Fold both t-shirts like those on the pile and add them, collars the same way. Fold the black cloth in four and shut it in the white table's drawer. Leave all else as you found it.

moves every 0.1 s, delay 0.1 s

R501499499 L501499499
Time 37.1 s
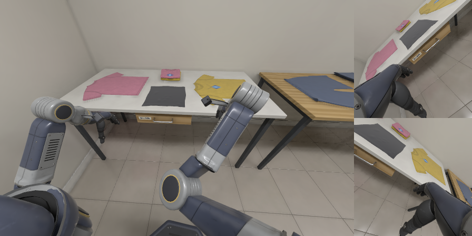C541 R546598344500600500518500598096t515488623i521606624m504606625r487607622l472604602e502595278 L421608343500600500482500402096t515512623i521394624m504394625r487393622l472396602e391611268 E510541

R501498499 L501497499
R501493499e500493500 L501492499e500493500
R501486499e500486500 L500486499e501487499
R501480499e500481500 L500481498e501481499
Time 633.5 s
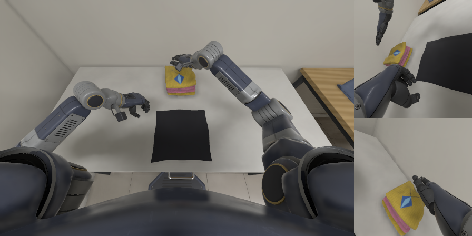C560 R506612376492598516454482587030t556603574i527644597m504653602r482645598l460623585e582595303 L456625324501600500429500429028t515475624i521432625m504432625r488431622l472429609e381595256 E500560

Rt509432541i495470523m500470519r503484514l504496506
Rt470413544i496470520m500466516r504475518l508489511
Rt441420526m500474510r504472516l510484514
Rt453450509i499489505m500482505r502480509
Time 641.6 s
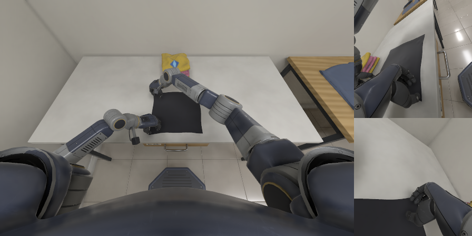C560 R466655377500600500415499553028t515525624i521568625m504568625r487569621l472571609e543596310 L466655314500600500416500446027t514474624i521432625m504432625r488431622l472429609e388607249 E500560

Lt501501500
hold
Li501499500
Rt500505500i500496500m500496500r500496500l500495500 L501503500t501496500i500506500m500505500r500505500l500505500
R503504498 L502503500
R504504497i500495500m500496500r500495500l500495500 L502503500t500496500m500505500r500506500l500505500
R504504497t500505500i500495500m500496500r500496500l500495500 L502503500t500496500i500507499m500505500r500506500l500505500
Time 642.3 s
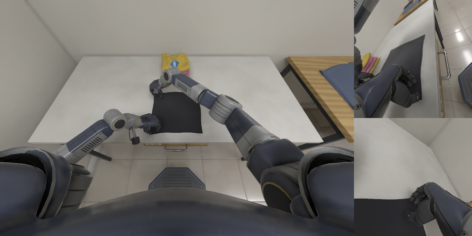C560 R466655376500600500415500553024t515527625i521565625m504565625r487566621l472567609e544596310 L467655315501600500416501446022t515473624i521435626m504435625r488435622l472433609e388607249 E500560

Rt500505500i500495500m500496500r500496500l500495500 L502503500t500496500i500507499m500505500r500506500l500505500
R503504498i500495500m500496500r500496500l500494500 L501503500t500496500m500505500r500506500l500505500
R504505497t500506500i500495500m500495500r500495500l500494500 L502503501500500501500t500495500i500505500m500505500r500506500l500505500
R504505497t500506500i500495500m500496500r500495500l500494500 Lt500495500i500505500m500505500r500506500l500505500
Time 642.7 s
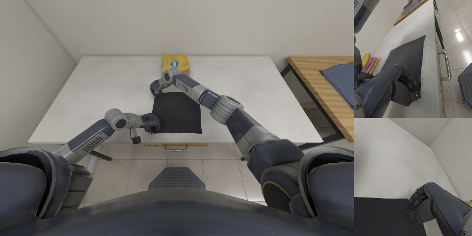C560 R467655376500600500415500553015t515530625i521560625m504561625r487561621l472561609e545597310 L467655315501600500416501446013t515469624i521441625m504441625r488442622l472439609e388608250 E500560

R504505497t500506500i500495500m500495500r500495500l501494500 L502503501t500495500i500505500m500505500r500506500l500505500
R504505497t500506499i500494500m500495500r500495500l501494500 L502503501t500494500i500506500m500505500r500506500l500505500
Rt500507499i500494499m500495500r500495500l500494500 L502503500t500494500i500506500m500505500r500505499l501505500
R502504499i500494499m500495500r500495500 Lt500493500i500506499m500506500l501506500
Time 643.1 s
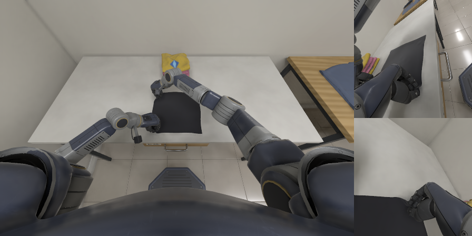C560 R468655375500600500415499553003t515536625i521553626m504554625r487554622l473552610e547598309 L468655316500600500416500446002t514465625i521447626m504448626r488450622l472446609e389608251 E500560

R502504499t500502500i500495499m500495500r500495500 Lt501491498i500506498m500502499
Rt500501500m500495500r500495500 Lt503477491i499513495m501506497r500501500
Rt500509497i499495498m500498499 L500503500t505465483i498520490m501508495
Rt502524491i498488495m501495497 Lt506464481i497523489m501509495
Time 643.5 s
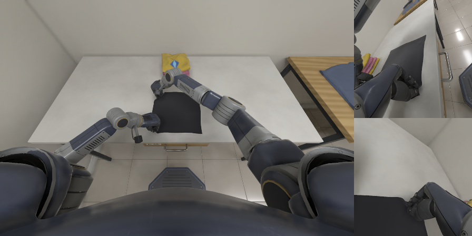C560 R468655375499600500415499553000t515536625i521550626m504550626r487549622l472549609e547598309 L469655316500600500416500446000t513461625i521449626m504452624r488453621l473451609e389608251 E500560

Rt504536484i498482492m501492495
Rt505538481i498480490m501490494 Lt506472484
R502504499 Lt507473485
hold
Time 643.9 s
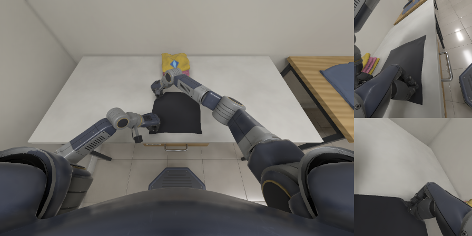C560 R468655375500600500415499553000t516539625i521549625m504550625r487547622l472549609e547598309 L469655316500600500416500446000t512453622i522453625m503452624r488453621l473451609e389608251 E500560

hold
Lt507472484
Rm501492496
hold
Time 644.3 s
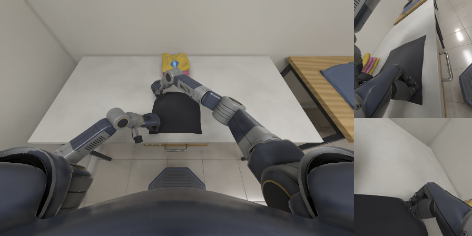C560 R468655375499600500415499553000t516542624i522550626m503548624r487547622l472549609e547598309 L469655316500600500416500446000t513453622i522453625m503452624r488453621l473451609e389608251 E500560

hold
Ri496479490
hold
Lt507472485
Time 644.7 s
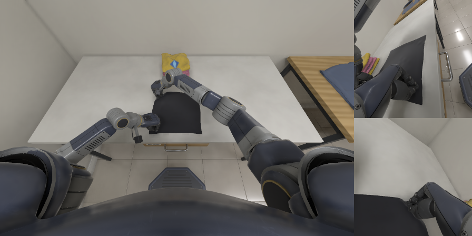C560 R468655375499600500415499553000t516542624i522550626m502547623r487547622l472549609e547598309 L469655316500600500416500446000t513453622i522453625m502452624r488453621l473451609e389608251 E500560

Rt504534482m502493497
hold
Rm502492497 Lt507472484m503510495
Rt504535481i496478489
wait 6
L500497499
L499495498499500501500t506479489i498512494m502506497r500497501l499497500
